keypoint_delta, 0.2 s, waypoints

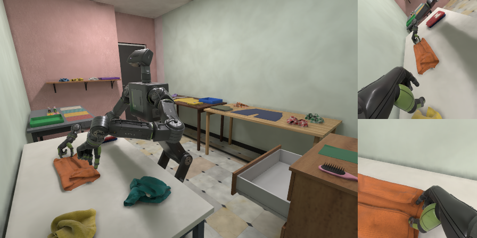R -800 574 1110, 37 83 -42, -75 0 -66, 23, tips 17 20 124, 15 73 125, 6 44 74, -10 40 66, -21 39 60. L -387 393 687, -8 100 -6, 79 2 -61, 18, tips 14 -24 124, 15 -69 125, 6 -43 75, -10 -41 66, -21 -39 60. Base. Camera 1370, -1 27 96, 100 2 0

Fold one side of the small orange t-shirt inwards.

R501504500498500497504500503t498505500i499497500m499500500r500500499l500500500 L500500500503500497496500503t500500500i500500500m500500500r500500500l500500500 B500500500
